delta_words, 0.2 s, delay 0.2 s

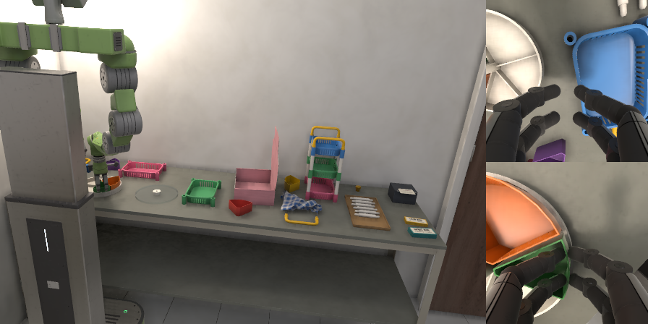R -672 826 1724, 0 100 2, 44 2 -90, 1, tips 18 -8 146, 18 9 147, -18 8 146, -18 -9 146. L -861 731 1895, 0 100 0, -93 0 38, 15, tips 18 15 147, 18 -16 146, -18 -16 146, -18 16 146. Base. Camera 1635, 2 35 94, 100 -5 0

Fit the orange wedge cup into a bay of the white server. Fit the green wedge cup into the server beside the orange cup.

R down 1 open 13t500493500i500507500m500507500r500493500 L right 0 open 1i500500500m500500500r500500500 B500500500
